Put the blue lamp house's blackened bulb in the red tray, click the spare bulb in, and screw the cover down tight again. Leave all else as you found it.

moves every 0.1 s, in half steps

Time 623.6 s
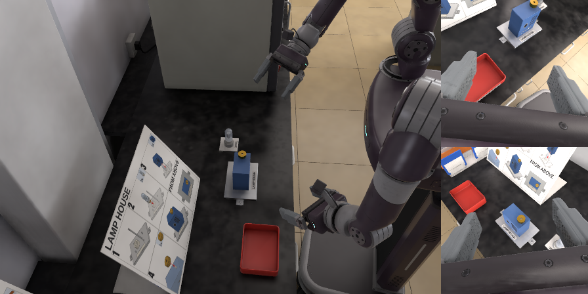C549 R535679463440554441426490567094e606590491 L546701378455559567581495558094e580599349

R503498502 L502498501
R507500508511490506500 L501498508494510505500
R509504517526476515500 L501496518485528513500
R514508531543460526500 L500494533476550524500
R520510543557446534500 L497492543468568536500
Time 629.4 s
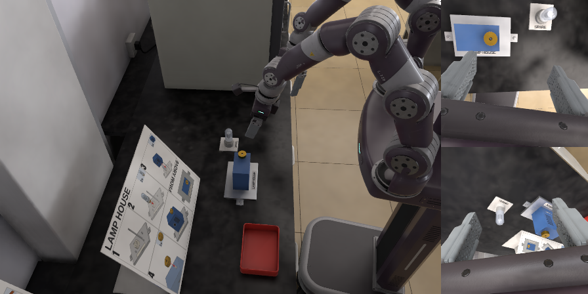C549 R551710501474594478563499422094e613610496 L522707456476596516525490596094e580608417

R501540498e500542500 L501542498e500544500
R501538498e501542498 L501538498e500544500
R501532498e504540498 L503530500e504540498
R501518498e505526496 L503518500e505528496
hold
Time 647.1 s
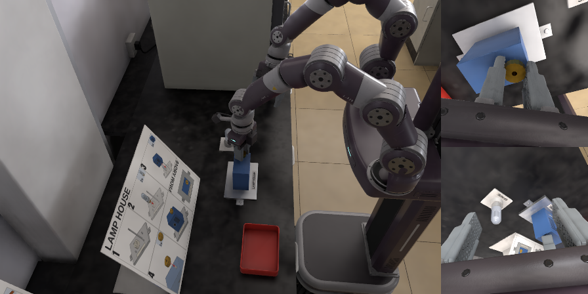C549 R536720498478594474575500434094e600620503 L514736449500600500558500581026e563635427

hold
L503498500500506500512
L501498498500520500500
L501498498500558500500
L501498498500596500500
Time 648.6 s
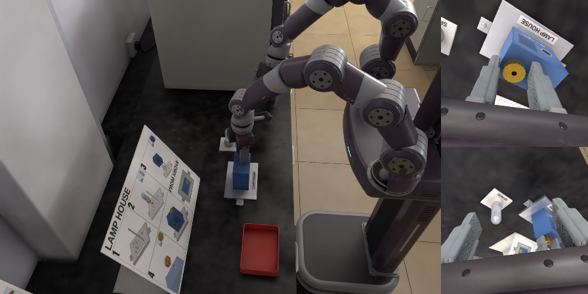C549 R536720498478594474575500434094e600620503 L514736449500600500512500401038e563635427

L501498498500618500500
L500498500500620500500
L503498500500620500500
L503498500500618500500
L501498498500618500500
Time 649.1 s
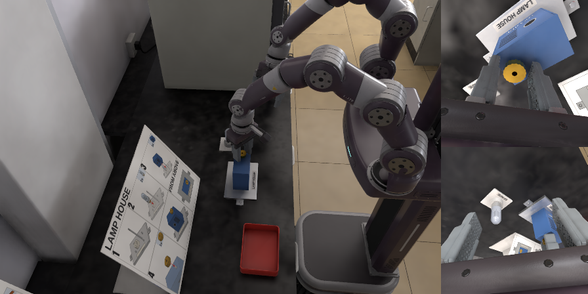C549 R536720498478594474575500434094e600620503 L514736449500600500416500445038e563635427

L501498498500620500500
L501498498502620501500
L503498500502618501500
L503498500500618500500
L501498498500610500462
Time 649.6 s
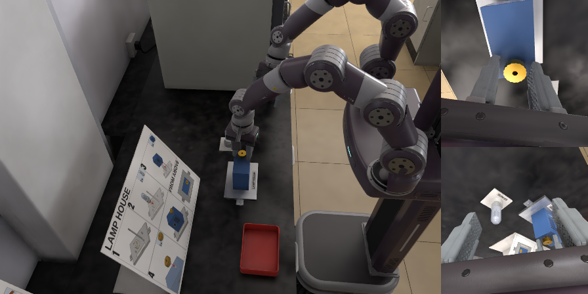C549 R536720498478594474575500434094e600620503 L514736449500600500414500550038e563635427

L501498498500570500500
L501498498500526500500
hold
L503498500500490500500
L503498500500450500500
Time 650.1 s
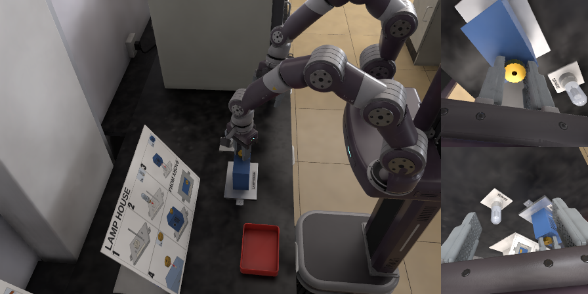C549 R536720498478594474575500434094e600620503 L514736449500600500432500573027e563635427

L503498500500406500500
L501498498500384500500
L501498498500380500500
L501498498500380500500
L501498498500380500500
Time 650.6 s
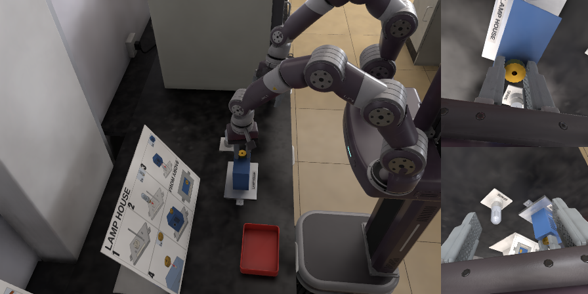C549 R536720498478594474575500434094e600620503 L514736449500600500402500482027e563635427

L501498498500380500500
L501498498500380500500
L501498498498378499500
L501498498498378499500
L501498498500380500500
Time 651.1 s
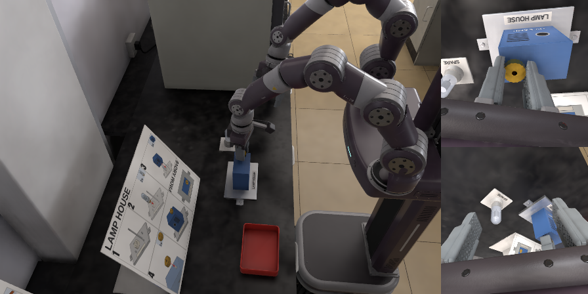C549 R536720498478594474575500434094e600620503 L514736449500600500464500407027e563635427

L501498498500380500500
L501498498500380500500
L501498498499380502500
L501498498499380502500
L501498498500380500500
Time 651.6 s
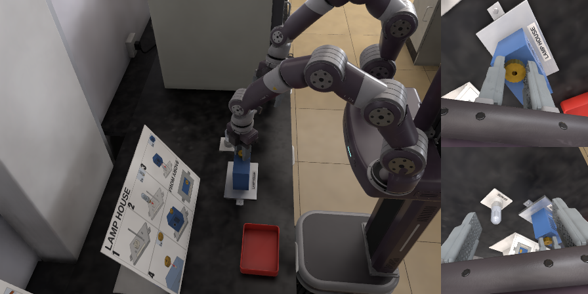C549 R536720498478594474575500434094e600620503 L514736449500600500576500435027e563635427

L501498498500380500500
L501498498500380500500
L501498498500378500500
L501498498500378500500
L501498498500380500500
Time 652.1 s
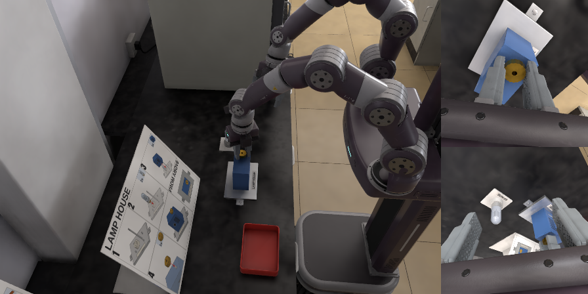C549 R536720498478594474575500434094e600620503 L514736449500600500596500530027e563635427

L501498498498388499500
L501498498500430500500
L501498498500474500500
hold
hold
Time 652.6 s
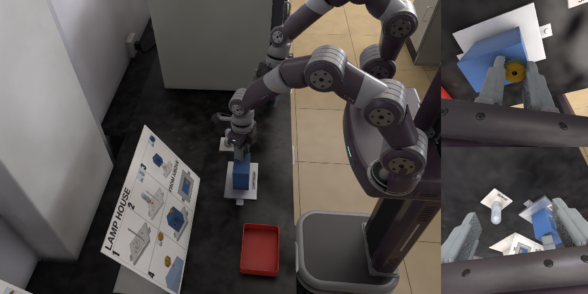C549 R536720498478594474575500434094e600620503 L514736449500600500558500581027e563635427

L503498500500506500511
L503498500500520500500
L503500500500558500500
L501500498500598500500
L501498498500616500500
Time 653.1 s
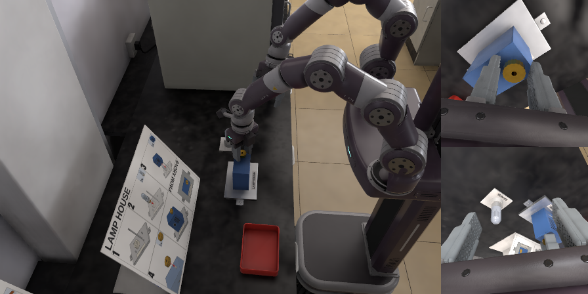C549 R536720498478594474575500434094e600620503 L514736449500600500586500551038e563635427

L501498498500620500500
L504498498500620500500
L503498500501620498500
L501498498501620498500
L501500498500620500500
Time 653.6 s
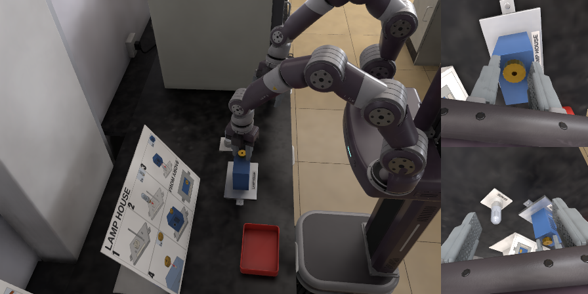C549 R536720498478594474575500434094e600620503 L514736449500600500589500455038e563635427

L501498498500620500500
L503498500500620500500
L503498500500620500500
L501500498500620500500
L501498498500620500500
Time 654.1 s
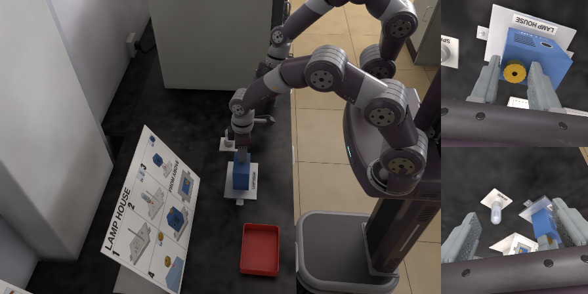C549 R536720498478594474575500434094e600620503 L514736449500600500487500401038e563635427

L501498498500620500500
L503498500500620500500
L503500500500618500500
L501498498500618500500
L501498498500620500500
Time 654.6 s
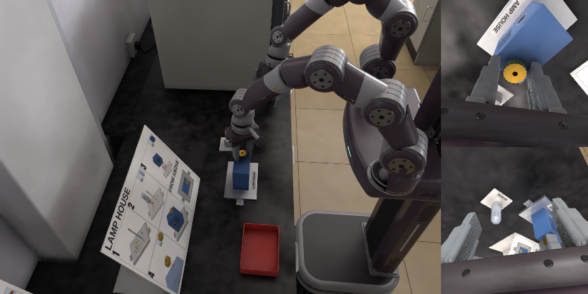C549 R536720498478594474575500434094e600620503 L514736449500600500405500467038e563635427

L501498498500620500500
L503498500500620500500
L503498500500620500500
L501498498500620500500
L501498498500620500500
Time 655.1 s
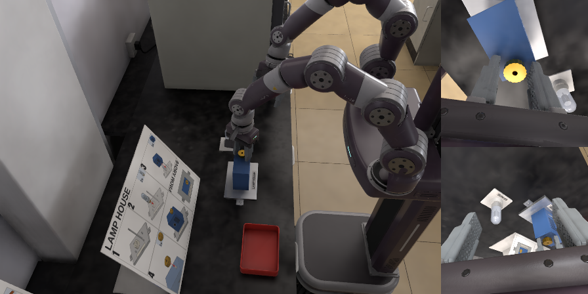C549 R536720498478594474575500434094e600620503 L514736449500600500430500571038e563635427

L501498498502620501500
L501498498502620501500
L501500498500612500462
L503500500500570500500
L503498500500526500500
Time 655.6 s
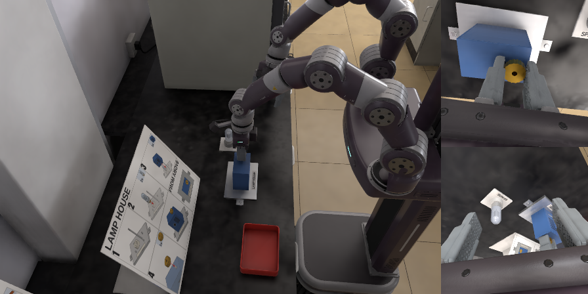C549 R536720498478594474575500434094e600620503 L514736449500600500519500598027e563635427

hold
hold
hold
L501498498500450500500
L501498498500400500500
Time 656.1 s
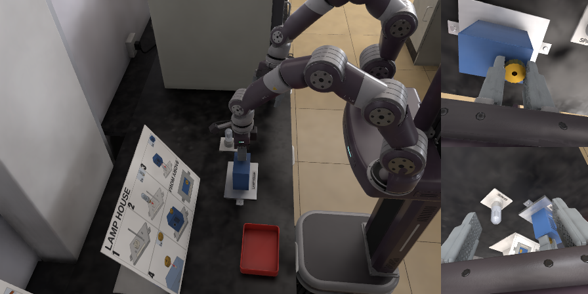C549 R536720498478594474575500434094e600620503 L514736449500600500496500600027e563635427

L501498498500380500500
L501498498500380500500
L501498498500380500500
L501498498500380500500
L501496498500380500500
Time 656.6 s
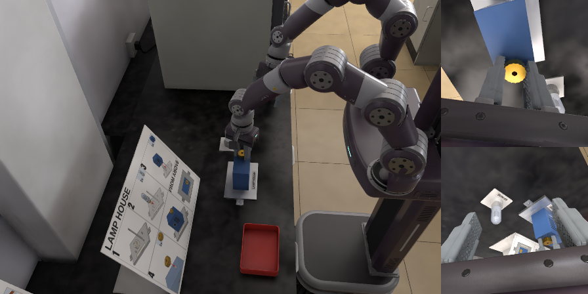C549 R536720498478594474575500434094e600620503 L514736449500600500413500550027e563635427

L501496498500380500500
L501496498500378500500
L501496498500378500500
L501496498500380500500
L503496500500380500500
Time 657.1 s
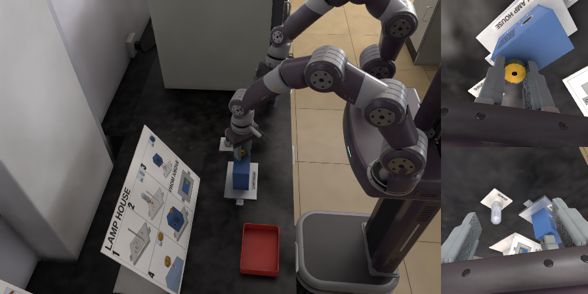C549 R536720498478594474575500434094e600620503 L514736449500600500424500435027e563635427

L503496500500380500500
L504496498500380500500
L504496498500380500500
L504496498498380499500
L503496500500380500500
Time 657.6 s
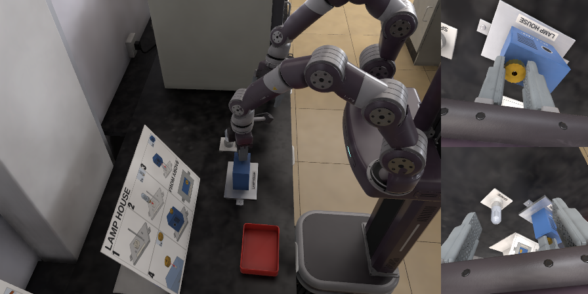C549 R536720498478594474575500434094e600620503 L514736449500600500526500403027e563635427

L503494500500380500500
L503494500500380500500
L503494500500378500500
L503494500500378500500
L503494500500380500500
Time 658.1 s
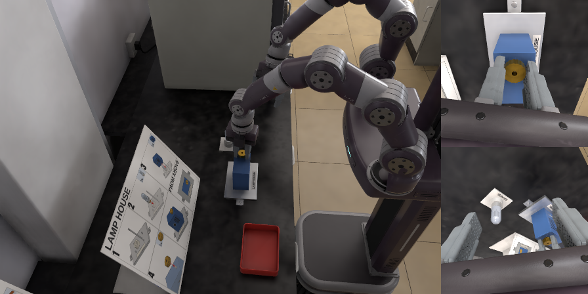C549 R536720498478594474575500434094e600620503 L514736449500600500598500482027e563635427

L503494500500380500500
L503494500500380500500
L503494500500380500500
L501498498500388500500
L501500498500430500500
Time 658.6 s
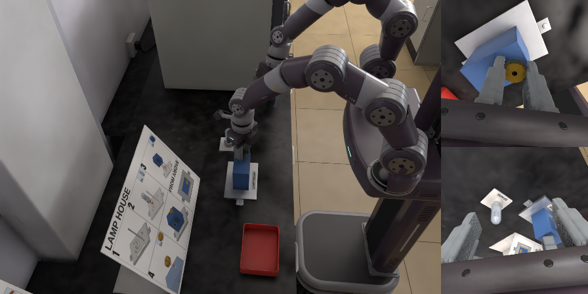C549 R536720498478594474575500434094e600620503 L514736449500600500570500572027e563635427

L501498498500474500500
hold
L503498500
L503498500
L503490500
L501478498
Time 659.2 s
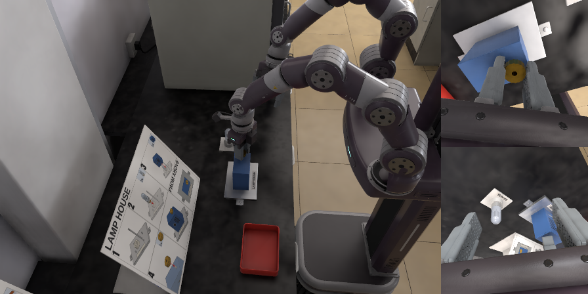C549 R536720498478594474575500434094e600620503 L514736449500600500561500579027e563635427

L502466497
L502458497500502500500
L506464489500510500500
L511478479500522500500
L521494460500542500500
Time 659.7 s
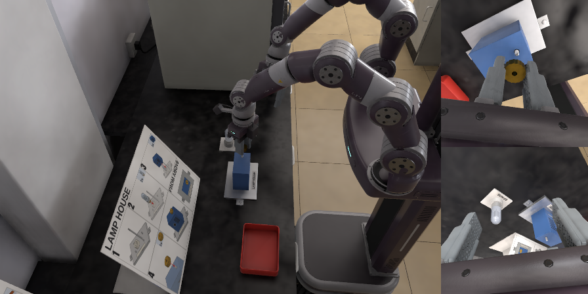C549 R536720498478594474576500434094e600620503 L515727447500600500567500574027e567630424

L528506444500562500500
L537512425498580499500
R501498496500498500500 L543516415498592499500
R492502481500492500500 L543518412500594500500
R481508463500482500500 L542522416500592500500
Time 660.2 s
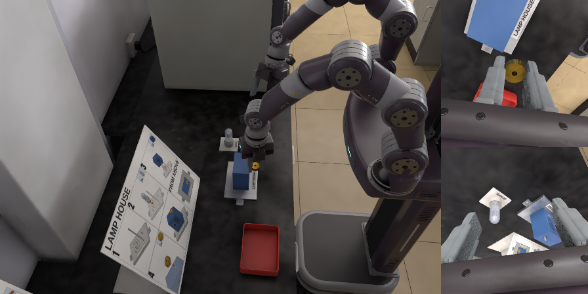C549 R536721497479594473577500436094e598620503 L524731427499600501600500509027e572625415

R468514440499472502500 L536532427498590499500
R460516424499466502500 L531546440498586499500e484508478
R456518416499462502500 L524566456498584499500e469524484
R455520415496462502500 L520578467499582502500e462538491
R455520415496464502500 L516578477499574502500e459544494
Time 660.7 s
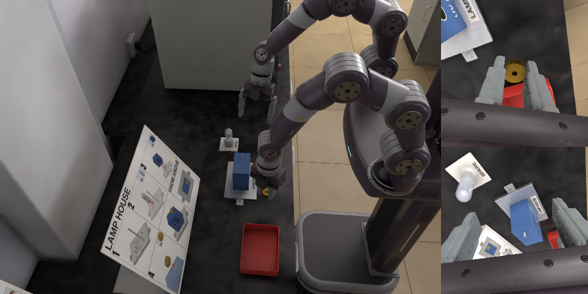C549 R526725479487594468592499460094e585627497 L531744414501600501581500441027e567629409

R456516416498468503500 L512566484499560502500
R463516424498472503500 L509554492499540502500
R467514434495476504500 L506544495500522500500
R475508450496482502500 L504534498
R484504468498488503500 L503528500
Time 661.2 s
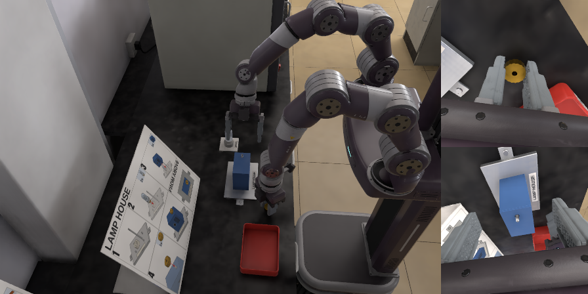C549 R516730458496593464599499487094e573636489 L533761410501600500551500414027e560639408

R492502484498494503500 L502516501
L502504501
hold
hold
R502498501500500500500
hold
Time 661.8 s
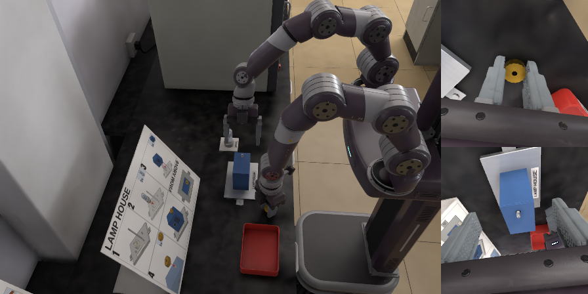C549 R514730456496593463599500490094e572637488 L533763410500600500551500414027e558641408

L502498501500502500517
hold
hold
hold
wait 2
R500510480500500500482 L503472500
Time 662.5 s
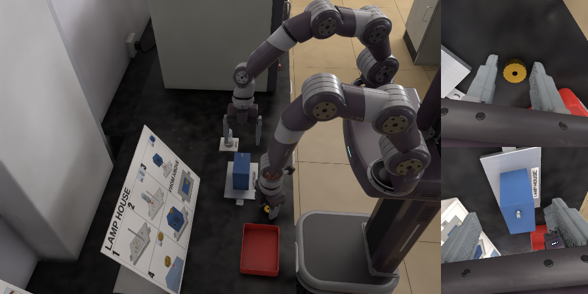C549 R514730456496593463599500490094e572637488 L533763411500600500550500413044e558641408

R499526456 L503446500500506503500
R500538442 L502434497500524510500
R498544440 L505434494499546517500
R498546450 L506436492497560520500
R498544466 L506444492493564522500
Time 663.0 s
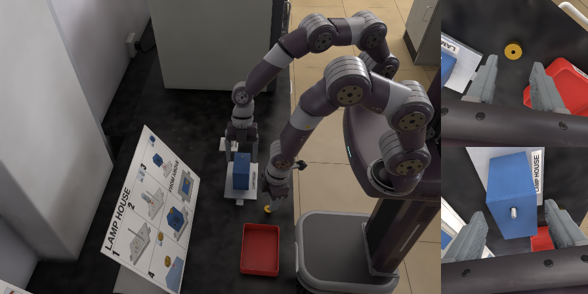C549 R514740443497593463599499490076e568645481 L534747409489599501522503403044e571628407

R500540480499502502500 L505458494494552518500
R501534488 L505470496496534512500
R500518493 L503484500498516506500
R501504498500500500460 L503494500499506502500
R502498501500500500460
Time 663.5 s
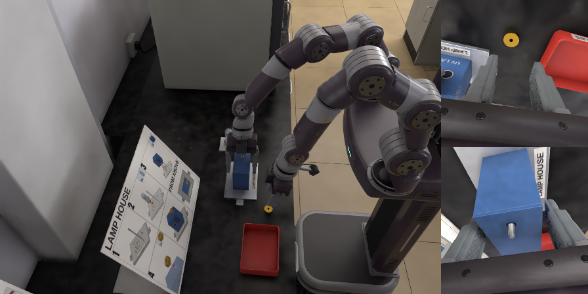C549 R513747439496593463599500489076e566650478 L535740408479598502494500400044e578622406

R502498501500500500460
R502498501500500500490
R502498501500500500490
R503498500499500502490
hold
